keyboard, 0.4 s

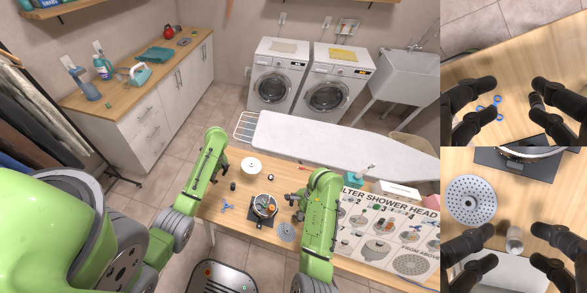R 329 735 249, 0 100 0, 5 0 100, 35, tips 18 -26 147, 18 25 147, -18 25 146, -18 -25 146. L -15 694 397, 0 100 0, 66 0 75, 34, tips 18 25 147, 18 -25 146, -18 -25 146, -18 25 146. Base. Camera 1682, 0 77 63, 100 0 0

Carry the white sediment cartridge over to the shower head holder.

R> d2 f32
